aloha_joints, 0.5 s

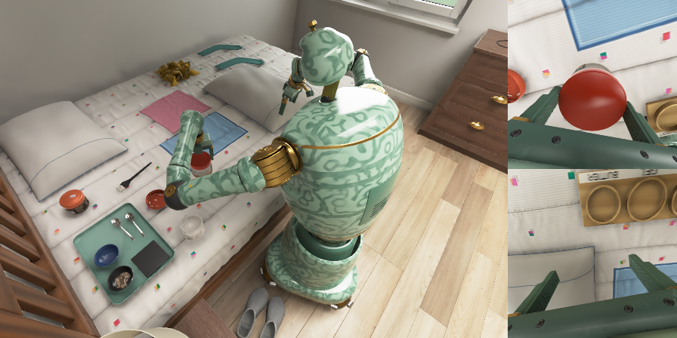R joints 110 55 -85 131 119 -108 96, 481 -200 214, 16 4 -99, -25 97 0, 110. L joints 68 49 -46 110 118 -136 -104, 530 276 128, 0 0 -100, -38 -92 0, 93. Torso joints 125. Base. Camera -158 587 923, 48 -44 -76, -65 -76 2
[1.189, 0.858, -0.811, 1.927, 2.068, -2.368, -1.818, 0.85, 1.918, 0.961, -1.481, 2.285, 2.070, -1.883, 1.669, 1.00, 0.125, 0.000, 0.000, 0.000]

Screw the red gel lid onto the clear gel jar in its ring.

[1.473, 0.840, -1.097, 1.920, 2.128, -2.236, -0.600, 0.64, 1.920, 0.962, -1.480, 2.287, 2.073, -1.884, 1.671, 1.00, 0.124, 0.000, 0.000, 0.000]
